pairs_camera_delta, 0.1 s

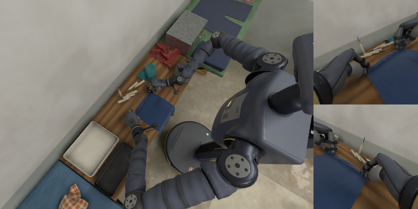R -49 -83 953, -56 52 64, -82 -40 -40, 0, tips 16 42 125, 24 51 126, 8 51 127, -10 43 56, -22 41 51. L -140 53 891, -7 -21 98, 56 80 21, 0, tips 13 -41 125, 26 -46 124, 8 -51 127, -10 -43 56, -22 -42 51. Base. Camera 876, 7 -38 -92

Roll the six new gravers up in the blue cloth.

R: position x=-14 y=-8 z=+6 rotation rx=-1.4 ry=+2.2 rz=+1.2 thumb thumb_x=+2 thumb_y=+24 thumb_z=-10 index index_x=-3 index_y=-12 index_z=-5 middle middle_x=-3 middle_y=-13 middle_z=-7 ring ring_x=+0 ring_y=+0 ring_z=+0 little little_x=+0 little_y=+0 little_z=+0 | L: position x=-16 y=-8 z=+5 rotation rx=-0.9 ry=+0.3 rz=-2.4 thumb thumb_x=+4 thumb_y=-24 thumb_z=-10 index index_x=-5 index_y=+9 index_z=-4 middle middle_x=-3 middle_y=+14 middle_z=-8 ring ring_x=+0 ring_y=+0 ring_z=+0 little little_x=+0 little_y=+0 little_z=+0 | base forward=+0 left=+0 turn_left=+0.0
